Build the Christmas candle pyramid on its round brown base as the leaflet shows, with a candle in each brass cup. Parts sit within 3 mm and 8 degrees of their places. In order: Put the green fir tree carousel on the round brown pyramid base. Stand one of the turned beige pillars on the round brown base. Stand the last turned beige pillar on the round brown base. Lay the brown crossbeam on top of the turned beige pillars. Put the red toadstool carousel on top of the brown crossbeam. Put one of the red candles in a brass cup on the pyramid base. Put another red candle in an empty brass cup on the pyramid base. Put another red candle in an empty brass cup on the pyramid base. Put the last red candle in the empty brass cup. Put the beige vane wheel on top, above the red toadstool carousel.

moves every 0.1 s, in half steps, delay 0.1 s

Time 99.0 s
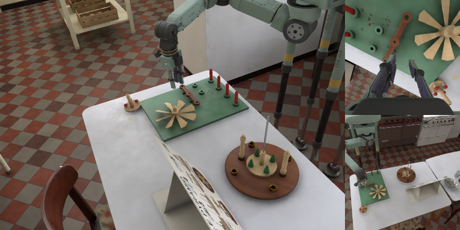C539 R485687531507600503437507423032e542615595

R500502500
hold
hold
R509498508497510500500
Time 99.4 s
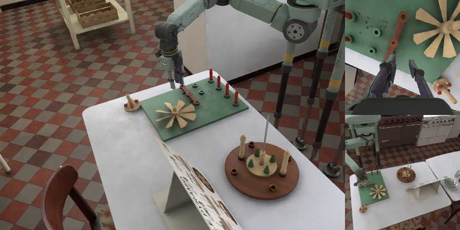C539 R485687531507600503436507424032e542615595

R517494517494522497500
R523492525490530496500
R527496526489532497500
R529500528487534499500
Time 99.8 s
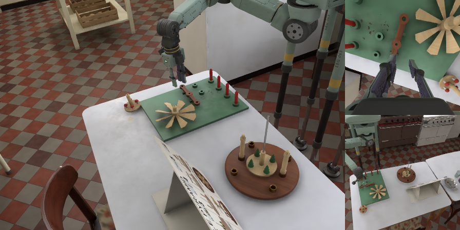C539 R489686535508600496424504435032e548614603

R527504526487534499500
R520512520490530499500
R510516510493522499500
R504512504
